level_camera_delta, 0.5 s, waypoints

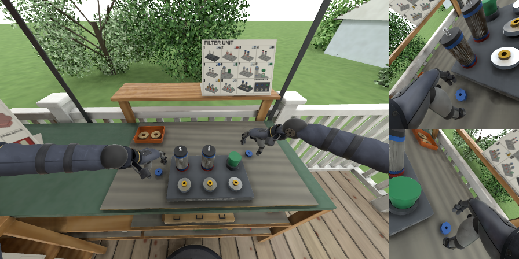R 276 494 418, -1 100 0, -56 -1 83, 69, tips 15 5 124, 24 88 126, 6 88 125, -10 40 66, -21 39 59. L -168 510 310, 0 100 0, -54 0 -84, 69, tips 15 -5 124, 24 -88 126, 6 -89 126, -10 -40 66, -21 -39 59. Base. Head 3 42. Camera 1410, 0 67 74, 100 0 0

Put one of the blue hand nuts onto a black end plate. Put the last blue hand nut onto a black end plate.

R505515502500513499500t500500500i500500500m500501500r500500500l500500499 L500500500500501500499t500500500i500500500m500499500r500500500l501500500 B500500500
